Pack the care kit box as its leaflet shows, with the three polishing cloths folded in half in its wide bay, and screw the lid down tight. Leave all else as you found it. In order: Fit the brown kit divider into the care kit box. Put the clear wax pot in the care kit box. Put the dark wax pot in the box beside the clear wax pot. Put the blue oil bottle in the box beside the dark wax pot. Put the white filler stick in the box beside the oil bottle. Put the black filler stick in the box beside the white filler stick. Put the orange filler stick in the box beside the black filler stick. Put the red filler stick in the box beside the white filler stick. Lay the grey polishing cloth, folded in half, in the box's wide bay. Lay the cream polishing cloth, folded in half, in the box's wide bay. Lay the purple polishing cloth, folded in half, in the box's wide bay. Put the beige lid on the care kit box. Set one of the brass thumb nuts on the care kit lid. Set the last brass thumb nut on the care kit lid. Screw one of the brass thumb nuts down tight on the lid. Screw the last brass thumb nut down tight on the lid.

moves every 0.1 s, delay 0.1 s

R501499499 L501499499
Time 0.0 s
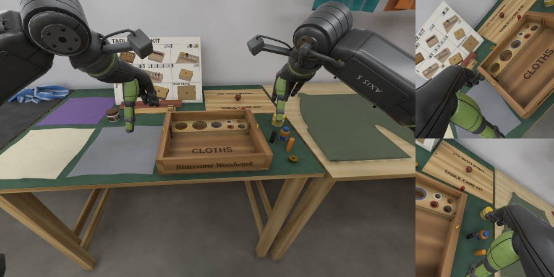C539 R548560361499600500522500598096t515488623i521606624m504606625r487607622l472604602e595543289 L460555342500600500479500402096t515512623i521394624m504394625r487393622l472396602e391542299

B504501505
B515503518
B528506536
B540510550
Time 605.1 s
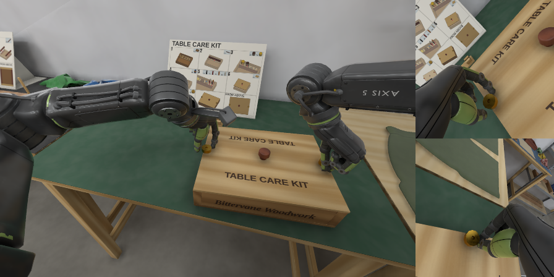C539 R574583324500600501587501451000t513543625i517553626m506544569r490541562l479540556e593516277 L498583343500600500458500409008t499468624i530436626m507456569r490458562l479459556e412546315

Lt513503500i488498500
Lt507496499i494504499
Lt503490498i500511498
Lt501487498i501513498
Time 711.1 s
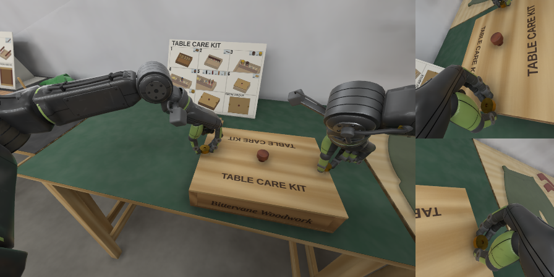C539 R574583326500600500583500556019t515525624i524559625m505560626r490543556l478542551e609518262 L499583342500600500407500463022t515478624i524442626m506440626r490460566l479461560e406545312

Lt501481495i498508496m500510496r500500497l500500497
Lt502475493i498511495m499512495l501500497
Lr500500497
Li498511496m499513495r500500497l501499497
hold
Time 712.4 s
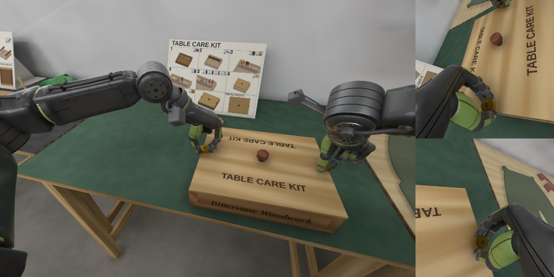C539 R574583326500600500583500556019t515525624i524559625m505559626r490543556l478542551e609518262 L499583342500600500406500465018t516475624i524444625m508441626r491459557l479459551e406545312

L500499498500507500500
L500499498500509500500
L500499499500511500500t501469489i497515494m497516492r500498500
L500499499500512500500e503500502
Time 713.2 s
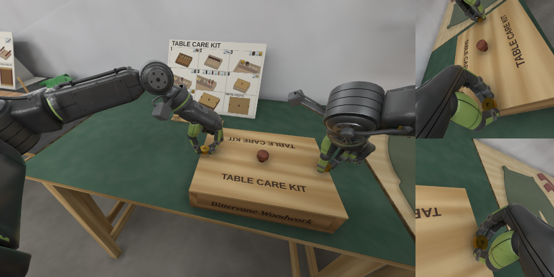C539 R574583326500600500583500556019t515525624i524559625m505559626r490543556l478542551e609518262 L499583342500600500400500496017t522475624i525443626m508444625r490457556l478458551e408547313

L500499498500513501500
L500499499500512501500t491469489m498512494
Ri497489496 L499499499500507500500
Lt488470489i496516493m499510495
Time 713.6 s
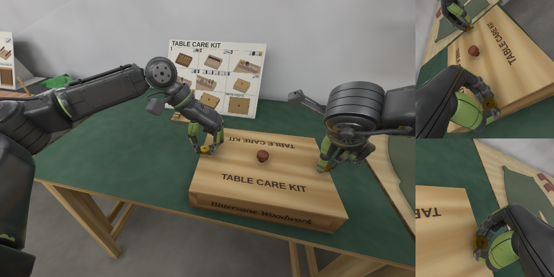C539 R574583326500600500583500556019t515525624i524559625m505559626r490543556l478542551e609518262 L499583342500600500401500513016t524475624i525443626m506445625r490457556l478458551e411549315

L499499499500501500500
Lt487470489
Rt501519495i499491497m501491496 Lt495478493i497513495m500508496
Rt501516496i499493498m501493497 Lt496492499i499504499m500503499
Lt500501500i500499500m500499500
Lt499503500i500497500m500497500
Rt501517496 Lt499505500i500495500m500495500
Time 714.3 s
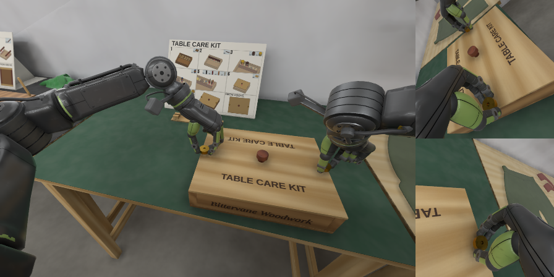C539 R574583326500600500583500556020t515524624i524559625m506559626r490543556l478542551e609518262 L499583342500600500401500514018t525476624i525441626m506443625r490457556l478458551e411549315

Lt494513499i500483499m500484499r500502504l500501504
Rt501518495i499492497m499492496 Lt492511500i500481498m500479499r500501504l500501503
Rt501519495 Lt493504500i499481498m500486500r500502507l501502506
Lt495496501i499495500m500495501l500501503
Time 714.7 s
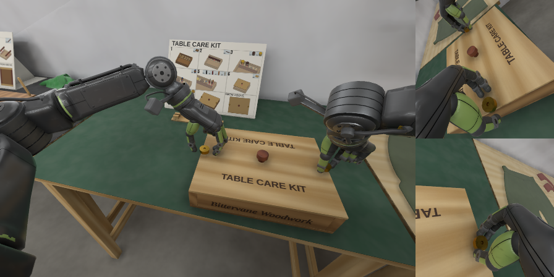C539 R574583326500600500583500556020t515524624i524559625m506559625r490543556l478542551e609518262 L498583342500600500401500514047t519487624i525425625m506426624r490459559l478459554e411550315

Ri498492497 Li499502501r500500504
Rt501520495 Li499505501r500500502l500500502
Ri498491497m500491496 Lr500500502
Li500502500r500500502
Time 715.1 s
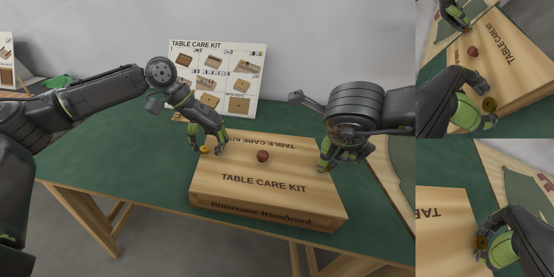C539 R574583326500600500583500556019t515525624i524559625m506559625r490543556l478542551e609518262 L499583342500600500401500514042t516482625i523424625m506425625r490459564l478460558e411550315

Rt501520494 Lr500500502l500500502
hold
Ll501500501
Rt501521494 L499499500
Rt502522494 L498499501
Ri498490496m499490495
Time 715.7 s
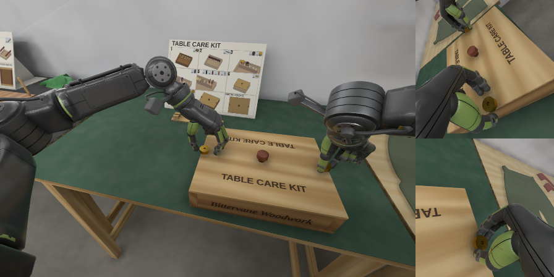C539 R574583326500600500583500556019t515525624i524559625m506559625r490543556l478542551e609518262 L498583342500600500401500514042t516482625i524425625m506425625r490459566l479460559e411550315

Rt502523493
Ri498489496 L499499499
hold
L500499499
hold
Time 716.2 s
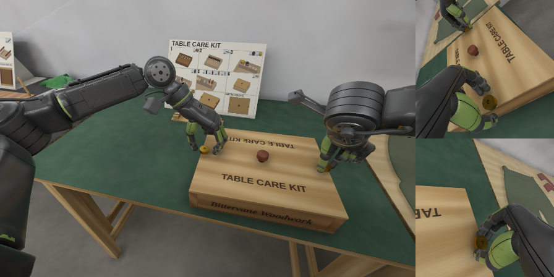C539 R574583326500600500583500556019t515525624i524559625m505559625r490543556l478542551e609518262 L498583342500600500401500514042t516482625i524425625m506425625r490459566l479460559e410550315

L500502499
L500505499
L500507499
L499508499
Li500498501
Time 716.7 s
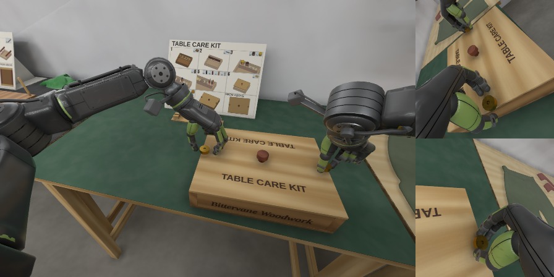C539 R574583326500600500583500556019t515525624i524559625m505559625r490543556l478542551e609518262 L498583343501600500401501514041t516482625i524426625m506426625r490459566l479460559e410550315

Lm501498501
hold
hold
Li500497501
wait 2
R500499500500501500500t502529490i497486495m500486494 Lm500498501
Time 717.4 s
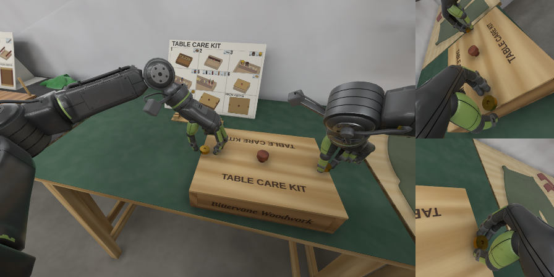C539 R574583327500600500583500556019t515525624i524559625m505559625r490543556l478542551e609518262 L498583343502600500401502514041t516482625i524426625m506425625r490459566l479460559e410551315

R500499499500502500500t502530489i497485494m500486493
R499499499500503500500t502529491i497485495m500485494 Li500497501
R499499499500504500500t501523493i498488496m500488495 Lm500498501
R500499499500506500500 Li500496501
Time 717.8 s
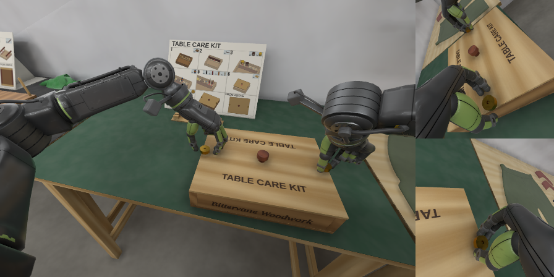C539 R574583327500600500585500553019t515526624i523559626m506560626r490543556l478542551e609518263 L498583343502600500401502514041t516482625i524426625m506425625r490459566l479460559e410551315

R500499499500509500500
R500499499500511500500
R499499499500513500500 Lm500498500
R499499499500514500500
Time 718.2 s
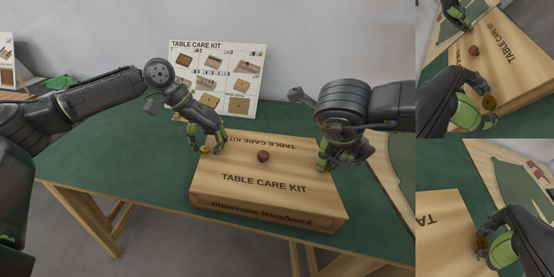C539 R574583326500600501592499540019t512526624i524558626m507560626r490543556l478542551e606517265 L498583343502600500401502514042t516482625i524425626m506425625r490459566l479460559e410551315

R500499499500513500500t506526492i498487495m498484493
R500499499500513500500t508529491i498486495m498482492
R500499498500514501500t510531488i497486494m498480490 Li500496500
R500499498500513501500
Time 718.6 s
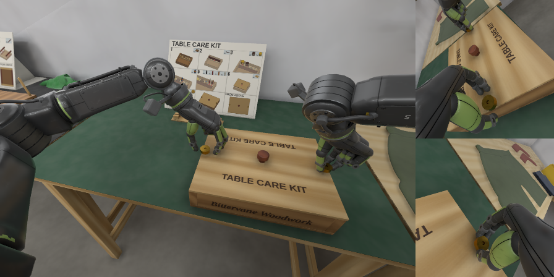C539 R574583326500600501598499520017t509526624i525556625m507561626r490543556l478542551e603517269 L498583343502600500401502514042t516482625i524425626m506424625r490459566l479460559e410551315

R500499499500511500500t511531489
R499499499500507500500t513532489 Lm500500501
hold
Rt515532488i497488495m494479489 Lm500501501
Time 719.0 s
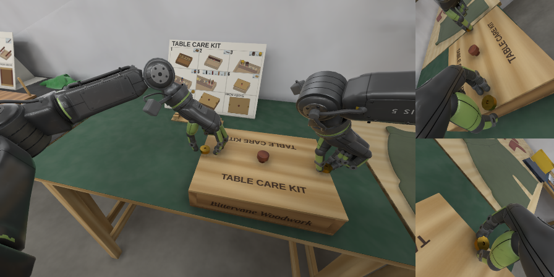C539 R574583326500600501600500507017t508526624i524555625m511561626r490543556l478542551e600517271 L498583343502600500401502514042t516482625i524425625m506424625r490459566l479460559e410551315

Li500495501
Rt512525493i498491497m496483492
Rt503509499i500497499m502494498
Rt498499500i500501500m504500500
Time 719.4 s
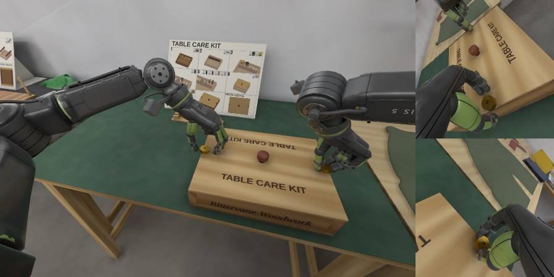C539 R574583326500600500600500507018t511526624i524556625m506561626r490543556l478542551e600517271 L498583343502600500401502514042t516482625i524426625m506424625r490459566l479460559e410551315

Rt498497500i500503500m503502500
Rt499495499i500505500m502504499 Lm500501501
Rt503490499i500516499m500513498r500498504l501498503
Rt505494500i499516500m498512498r500499503l500499503 Lm501502501
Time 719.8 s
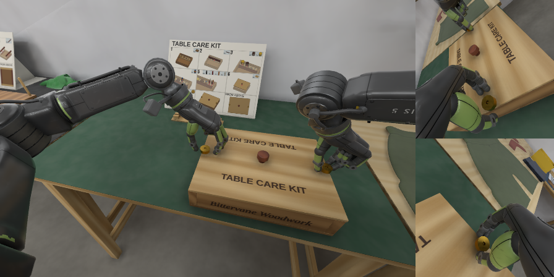C539 R574583326500600501600500507025t509522624i524560625m510565626r490543556l478542551e601517271 L498583343502600500401502514042t516482625i524425625m506424625r490459566l479460559e410551315

Rt505500500i499511500m497507499r500498507l500499504
Rt503504501m497500500r500499504l500499502
Rt502504501l501497504 Li500495501
Rr500500502l501498503
